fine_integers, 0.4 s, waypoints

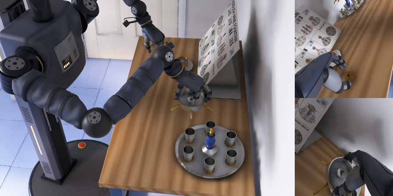R 602 41 168, -1 -1 -100, 95 31 -1, 94, tips 15 -10 124, 23 99 125, 6 99 125, -10 42 56, -22 42 51. L 303 412 47, 0 0 -100, -92 39 0, 41, tips 15 -19 124, 24 -75 125, 7 -75 125, -10 -40 66, -21 -39 60. Base. Camera 853 -927 1086, -30 67 -68, 93 37 -4
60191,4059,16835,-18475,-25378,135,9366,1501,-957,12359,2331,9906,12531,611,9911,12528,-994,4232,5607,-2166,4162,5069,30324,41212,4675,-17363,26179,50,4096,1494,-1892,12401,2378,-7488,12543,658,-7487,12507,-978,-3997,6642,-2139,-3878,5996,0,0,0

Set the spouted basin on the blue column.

69741,-4106,17986,-19198,-24882,9,7901,1617,2434,12648,2278,8350,12794,566,8373,12518,-1040,4183,5669,-2128,4162,5063,30306,41224,4706,-17364,26178,53,4125,1506,-1858,12405,2400,-7485,12473,662,-7507,12513,-981,-4002,6661,-2121,-3878,6009,-13,1,-3
